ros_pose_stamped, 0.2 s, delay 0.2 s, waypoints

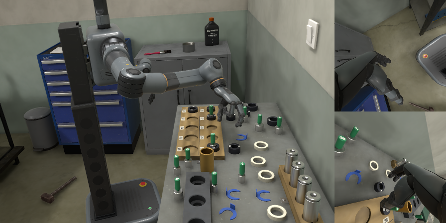R 459 -530 964, -21 -18 -96, 53 -85 4, 71, tips 17 3 124, 28 90 125, 6 90 125, -13 41 66. L 239 316 776, -62 9 -78, -78 -5 62, 96, tips 17 13 122, 29 -106 123, 6 -107 125, -18 -107 121. Base. Camera -12 -1564 1543, 19 89 -42, 97 -24 -8
right_pose: {position: {x: 0.4593, y: -0.5296, z: 0.9642}, orientation: {x: 0.952, y: 0.272, z: -0.128, w: 0.059}}
right_gripper: {position: 0.0712}
right_thumb: {thumb_x: 0.0166, thumb_y: 0.0027, thumb_z: 0.1236}
right_index: {index_x: 0.0275, index_y: 0.0904, index_z: 0.1248}
right_middle: {middle_x: 0.0056, middle_y: 0.0904, middle_z: 0.1245}
right_ring: {ring_x: -0.0132, ring_y: 0.0405, ring_z: 0.0656}
left_pose: {position: {x: 0.2389, y: 0.3156, z: 0.7759}, orientation: {x: 0.674, y: -0.659, z: -0.268, w: 0.198}}
left_gripper: {position: 0.0960}
left_thumb: {thumb_x: 0.0169, thumb_y: 0.0127, thumb_z: 0.1220}
left_index: {index_x: 0.0291, index_y: -0.1060, index_z: 0.1235}
left_middle: {middle_x: 0.0056, middle_y: -0.1069, middle_z: 0.1246}
left_ring: {ring_x: -0.0180, ring_y: -0.1070, ring_z: 0.1210}
base: {forward: 0.0000, left: 0.0000, turn_left: 0.000}

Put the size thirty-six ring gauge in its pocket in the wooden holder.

right_pose: {position: {x: 0.5483, y: -0.4963, z: 0.9685}, orientation: {x: 0.956, y: 0.277, z: -0.089, w: 0.046}}
right_gripper: {position: 0.0782}
right_thumb: {thumb_x: 0.0168, thumb_y: -0.0010, thumb_z: 0.1235}
right_index: {index_x: 0.0276, index_y: 0.0939, index_z: 0.1247}
right_middle: {middle_x: 0.0056, middle_y: 0.0941, middle_z: 0.1245}
right_ring: {ring_x: -0.0133, ring_y: 0.0406, ring_z: 0.0661}
left_pose: {position: {x: 0.2387, y: 0.3157, z: 0.7758}, orientation: {x: 0.677, y: -0.656, z: -0.268, w: 0.199}}
